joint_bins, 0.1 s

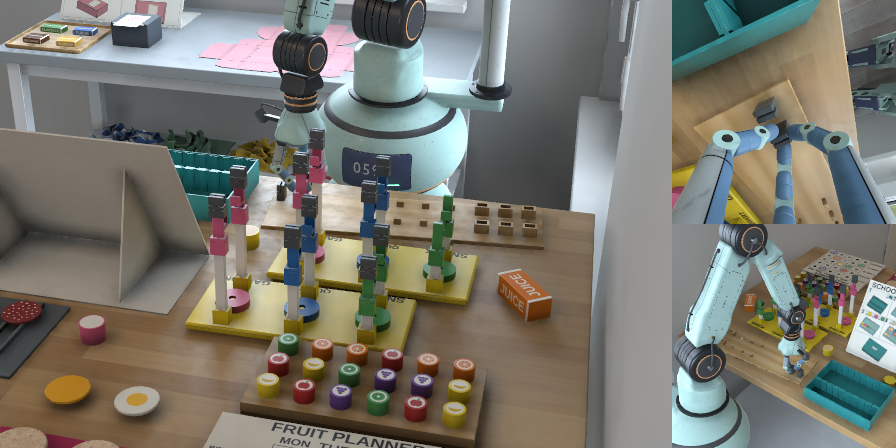R joints 17 17 136 7 20 -153, 305 -100 41, 0 0 -100, -63 78 0, 13, tips 0 -16 146, 12 7 145, -13 8 146. Torso joints 291. Base. Camera 1990 338 862, -87 -19 -46, -22 98 1

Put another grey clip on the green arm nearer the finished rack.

128 121 127 126 136 133 0 128 128 128 127 127 127 128 128 128 128 128 128 128
